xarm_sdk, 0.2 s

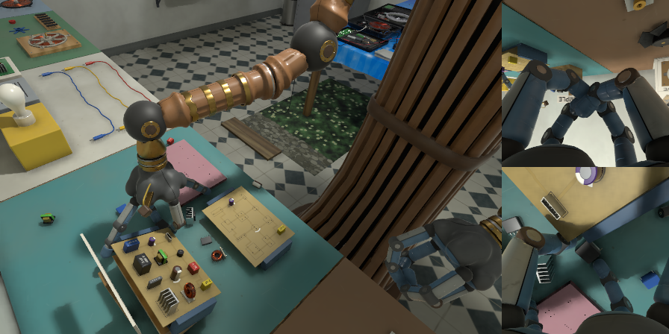R 691 -142 23, 8 15 -99, 28 -95 -12, 42, tips 0 -31 179, 146 0 157, 0 31 179, -146 0 157. L 393 275 134, 72 -26 -64, -18 82 -54, 0, tips 0 -3 135, 8 6 152, -2 -5 153, -6 7 152. Base. Camera 765 309 652, -42 -57 -70, -84 54 6
right.set_servo_cartesian([690.5, -141.9, 22.7, -172.9, -6.9, 15.5])
right.set_gripper_position(183)
right.move_thumb(0.0, -30.7, 178.6)
right.move_index(145.8, 0.0, 157.2)
right.move_middle(0.2, 31.0, 178.6)
right.move_ring(-145.8, 0.0, 157.5)
left.set_servo_cartesian([393.0, 274.8, 133.5, -139.6, 33.2, -142.5])
left.set_gripper_position(0)
left.move_thumb(0.0, -3.0, 134.8)
left.move_index(8.1, 5.7, 152.1)
left.move_middle(-2.2, -5.5, 152.8)
left.move_ring(-6.4, 7.5, 152.5)
base.move(0.0, 0.0, 0.0)

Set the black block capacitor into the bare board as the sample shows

right.set_servo_cartesian([690.3, -141.5, 22.7, -172.9, -6.9, 15.5])
right.set_gripper_position(162)
right.move_thumb(0.0, -27.2, 178.6)
right.move_index(145.3, 0.0, 157.7)
right.move_middle(0.2, 28.0, 178.6)
right.move_ring(-145.4, 0.0, 157.6)
left.set_servo_cartesian([393.1, 274.8, 133.4, -139.7, 33.2, -142.6])
left.move_thumb(0.0, 8.1, 162.1)
left.move_index(8.1, -1.6, 28.4)
left.move_middle(0.8, -9.7, 26.6)
left.move_ring(-10.9, -1.6, 24.9)
base.move(0.0, -0.1, 0.0)
